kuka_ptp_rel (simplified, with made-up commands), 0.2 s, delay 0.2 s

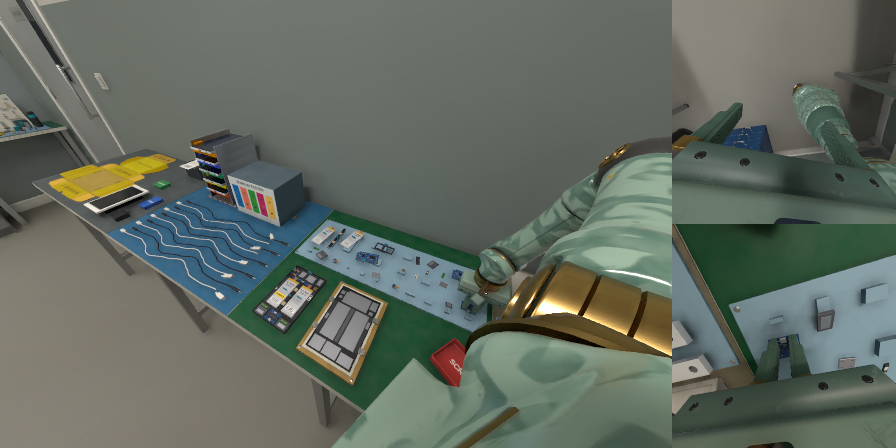R joints -8 102 -63 97 -78 20 -127, 139 -598 915, 0 0 -100, 94 34 0, 15. L joints 83 91 -78 130 128 -111 75, 298 398 1161, 0 0 -100, 0 -100 0, 110. Torso joints 479. Base. Camera 95 -53 1529, 62 -48 -62, -62 -79 0

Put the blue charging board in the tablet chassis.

R: PTP_REL {A1 0.05, A2 0.12, A3 -0.01, A4 0.08, A5 0.05, A6 0.05, A7 -0.04}
R: GRIP(5.7)
